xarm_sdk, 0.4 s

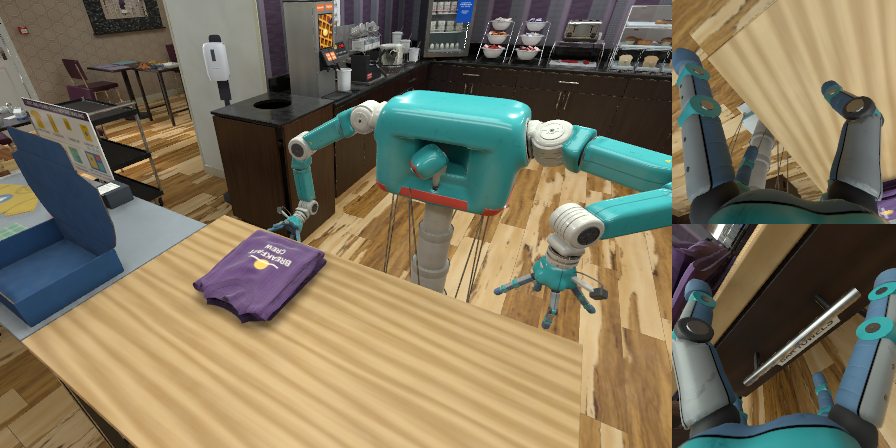R 217 -572 724, 95 -2 -30, -30 1 -95, 126, tips 0 -88 114, 98 0 107, 0 63 124, -94 0 110. L 391 350 987, 0 -1 -100, 97 23 0, 102, tips 0 58 124, 95 0 110, 0 -57 124, -96 0 109. Base. Camera 1112 254 1590, -71 -44 -55, -51 86 -2
right.set_servo_cartesian([216.8, -572.1, 724.4, -107.3, 0.4, -91.4])
right.set_gripper_position(850)
right.move_thumb(0.0, -88.1, 113.9)
right.move_index(97.6, 0.0, 107.0)
right.move_middle(0.0, 62.9, 124.1)
right.move_ring(-94.5, 0.0, 110.2)
left.set_servo_cartesian([391.2, 350.0, 987.2, 180.0, 0.4, 103.3])
left.set_gripper_position(685)
left.move_thumb(0.0, 58.4, 123.9)
left.move_index(94.6, 0.0, 110.1)
left.move_middle(0.0, -56.6, 124.0)
left.move_ring(-96.2, 0.0, 108.5)
base.move(0.0, 0.0, 0.0)

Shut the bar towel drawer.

right.set_servo_cartesian([181.5, -571.1, 736.5, -108.5, 0.8, -91.6])
right.move_thumb(0.0, -73.5, 122.8)
right.move_index(96.6, 0.0, 108.1)
right.move_middle(0.0, 72.3, 123.3)
right.move_ring(-96.4, 0.0, 107.9)
left.set_servo_cartesian([368.2, 349.3, 991.9, 180.0, 0.4, 103.3])
left.set_gripper_position(850)
left.move_thumb(0.0, 74.1, 122.8)
left.move_index(96.8, 0.0, 107.8)
left.move_middle(0.0, -72.2, 123.4)
left.move_ring(-96.5, 0.0, 108.3)
base.move(-0.2, 0.0, 0.0)
